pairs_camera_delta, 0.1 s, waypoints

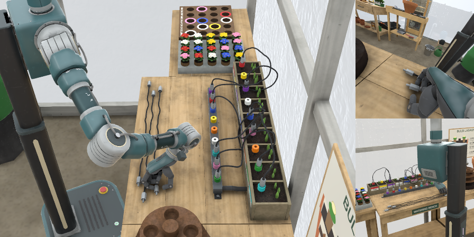R -66 248 1509, 3 94 35, -100 2 3, 14, tips 17 27 107, 17 68 108, 6 44 74, -10 41 66, -22 39 59. Base. Camera 1192, -3 -74 -67

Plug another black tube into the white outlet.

position x=-3 y=+5 z=+5 rotation rx=+0.3 ry=+0.1 rz=+0.0 grip=+1 thumb thumb_x=+0 thumb_y=+0 thumb_z=+0 index index_x=+0 index_y=+0 index_z=+0 middle middle_x=+0 middle_y=+0 middle_z=+0 ring ring_x=+0 ring_y=+0 ring_z=+0 little little_x=+0 little_y=+0 little_z=+0 | base forward=+0 left=+0 turn_left=+0.0
